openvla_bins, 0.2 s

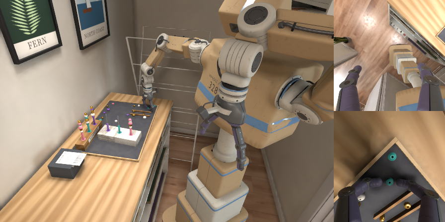R -135 -14 1486, -3 84 54, 59 45 -67, 28, tips 0 -23 130, 0 22 130. L 139 91 540, -4 84 54, -49 -49 72, 126, tips 0 75 146, 0 -74 147. Base. Camera 806, 4 -84 -54

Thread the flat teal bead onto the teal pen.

128 128 128 128 128 128 52 128 130 128 128 126 128 128 128 128 128 128 128 255 128 128 128 128 128 128 128 128 128
